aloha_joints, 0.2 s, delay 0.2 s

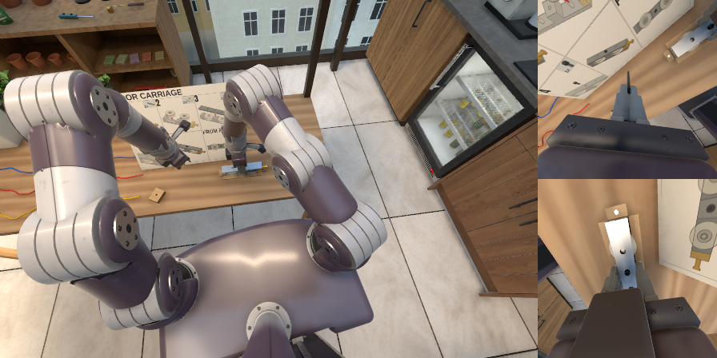R joints -22 71 -14 102 0 21 -61, 463 -26 39, 0 0 -100, 99 -13 0, 30. L joints -2 21 35 103 -4 1 129, 479 172 152, 34 -1 -94, -79 -55 -28, 4. Torso joints 850. Camera 4 -15 825, 43 -11 -90, -26 -97 0
[-0.043, 0.369, 0.603, 1.793, -0.064, 0.026, 2.255, 0.05, -0.385, 1.235, -0.245, 1.778, 0.000, 0.375, -1.057, 0.32, 0.850]

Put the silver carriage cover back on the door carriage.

[-0.043, 0.369, 0.603, 1.793, -0.063, 0.026, 2.255, 0.00, -0.385, 1.249, -0.240, 1.768, 0.000, 0.366, -1.057, 0.00, 0.850]
